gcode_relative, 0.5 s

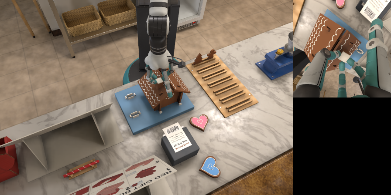R 686 -20 199, 10 3 -99, 9 -100 -2, 22, tips 0 -19 147, 102 -33 138, 13 17 146, -10 14 145, -98 -32 141. Base. Camera 1266 -59 927, -55 -1 -83, 0 100 -2

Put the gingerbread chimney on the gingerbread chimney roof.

G91 G1 X-0.3 Y0.9 Z-1.1 A0.0 B0.0 C0.0 S24.1
M100 (thumb) 0.0 -5.8 2.6
M100 (index) -1.9 1.1 1.6
M100 (middle) 1.6 5.8 2.0
